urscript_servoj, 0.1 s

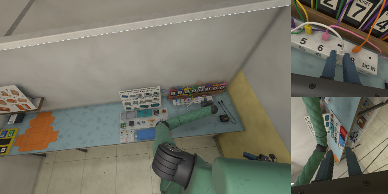R joints -26 9 20 135 83 -95 28, 382 -236 292, 19 88 -43, -21 -39 -90, 24. L joints 29 18 -55 84 -17 -80 93, 833 113 90, 66 40 -64, 59 -80 11, 15. Torso joints 933. Base. Camera 3 235 1422, 42 30 -85, 42 -90 -11
servoj([-0.4579, 0.1593, 0.3552, 2.3621, 1.4458, -1.6640, 0.4964]) # right
rq_move(199) # right
servoj([0.5029, 0.3203, -0.9569, 1.4647, -0.2944, -1.3971, 1.6259]) # left
rq_move(220) # left
set_torso([0.933])
set_base([0.000, 0.000, 0.0000])

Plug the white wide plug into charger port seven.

servoj([0.5423, 0.3389, -1.0268, 1.3985, -0.3447, -1.3239, 1.5556]) # left
rq_move(255) # left
set_base([0.000, 0.000, 0.0001])
